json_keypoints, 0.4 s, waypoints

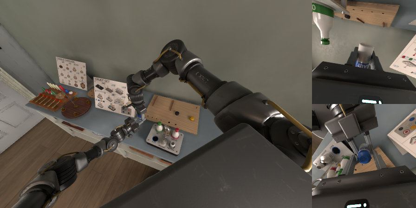R 550 -127 190, 1 0 -100, 97 23 0, 50. L 555 -137 144, 35 -93 -14, 94 35 1, 34. Base. Camera 119 -35 816, 58 -29 -76, -45 -89 0
{"right": {"points": [549.8, -126.3, 310.0, 516.2, -134.8, 189.8, 584.6, -118.3, 190.2]}, "left": {"points": [513.3, -26.0, 159.9, 580.5, -127.7, 143.7, 530.1, -146.7, 143.3]}, "base": [0.0, 0.0, 0.000]}

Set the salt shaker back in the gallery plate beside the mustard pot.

{"right": {"points": [550.3, -126.1, 309.1, 541.0, -129.0, 189.1, 560.4, -124.4, 189.1]}, "left": {"points": [512.5, -26.3, 161.2, 563.8, -133.9, 144.2, 545.1, -140.9, 144.2]}}
